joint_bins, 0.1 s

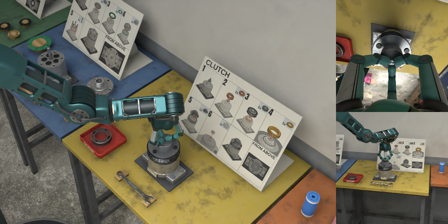R joints 3 40 53 38 -104 77, 570 43 971, 0 -1 -100, 28 -96 1, 9, tips 0 -14 137, 11 6 136, -11 6 136. Torso joints 830. Camera 443 -976 2177, 10 69 -72, 99 -14 0

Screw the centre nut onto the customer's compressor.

128 116 149 126 148 165 0 128 129 127 127 127 127 129 127 127 128
